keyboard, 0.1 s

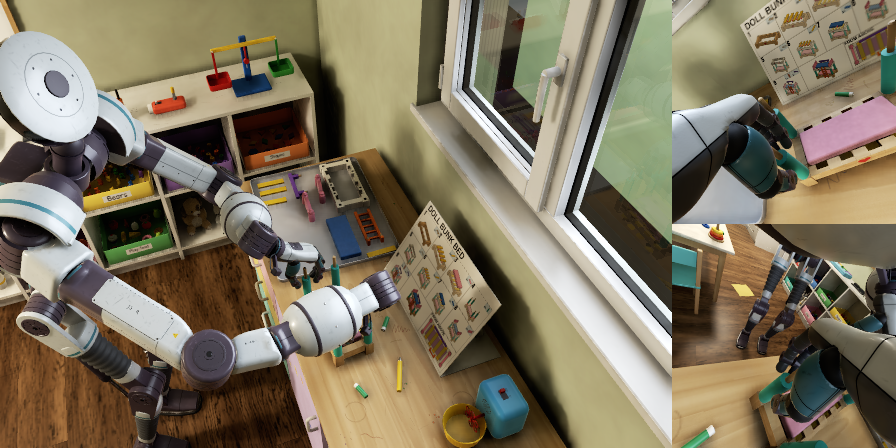R -63 1431 982, 0 100 0, -93 0 38, 35, tips 21 30 153, 34 86 155, 9 86 154. L -156 1431 1185, 1 100 0, -85 0 -52, 35, tips 22 -31 153, 33 -86 155, 9 -86 154. Base. Camera 1564, -3 71 70, 100 5 0

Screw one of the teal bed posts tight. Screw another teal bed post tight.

R> f1 s2 x3 thumb 0 3 0 index 0 -3 0 middle 0 -2 0 L> s1 x2 index 0 4 -1 middle 0 2 0
